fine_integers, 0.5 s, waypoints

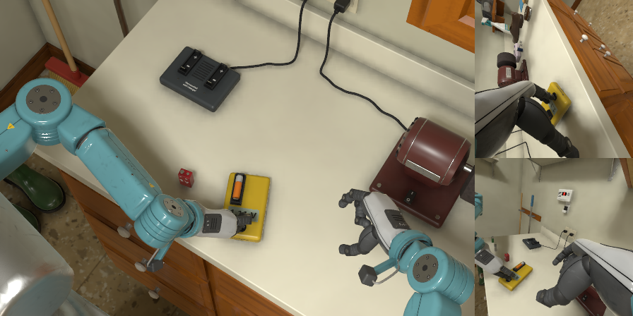R 475 -321 238, -13 50 -85, 85 51 17, 40, tips 15 9 124, 15 84 125, 6 43 75. L 425 -79 52, 34 42 -84, -51 84 21, 96, tips 16 12 123, 21 -104 125, 4 -107 126. Camera 38 -444 1308, 37 28 -89, 55 -83 -3
47549,-32134,23764,-12834,-23902,-5581,3967,1490,915,12416,1506,8425,12522,604,4339,7455,42495,-7853,5243,-6395,25674,4645,9600,1571,1222,12304,2069,-10443,12464,386,-10665,12561

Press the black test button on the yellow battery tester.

47559,-32139,23756,-12832,-23901,-5580,3991,1496,890,12414,1517,8469,12514,568,4373,7388,42548,-7829,5579,-6388,25674,4660,9600,1562,1232,12326,2145,-10643,12411,392,-10683,12559
